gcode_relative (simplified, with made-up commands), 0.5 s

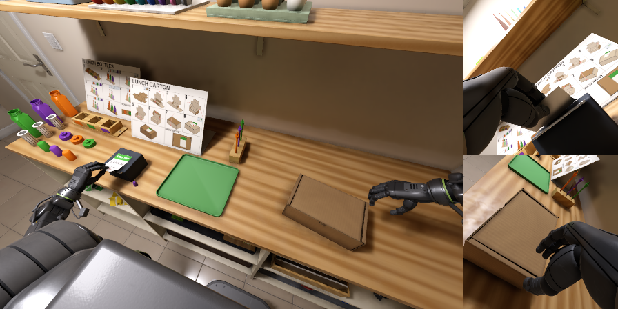R 498 -314 150, -5 1 -100, 26 97 -1, 40, tips 13 13 104, 18 66 105, 3 66 105, -11 66 102, -23 68 92. L 326 638 97, 87 2 -50, -50 -1 -87, 0, tips 13 -39 102, 18 -45 105, 4 -45 105, -10 -41 100, -23 -43 92. Base. Head 21 48. Camera 127 29 635, 62 24 -74, 36 -93 0

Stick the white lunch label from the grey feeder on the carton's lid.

T1 G91 G1 X-0.4 Y-0.2 Z0.1 A0.0 B0.0 C0.0 S40.2
T2 G91 G1 X-24.5 Y-5.6 Z70.6
T2 M100 (thumb) -1.2 2.0 2.6
T2 M100 (index) 0.1 1.1 -0.5
T2 M100 (middle) -0.2 1.2 -0.5
T2 M100 (ring) -0.3 -1.3 1.7
T2 M100 (little) 0.0 0.8 -1.0
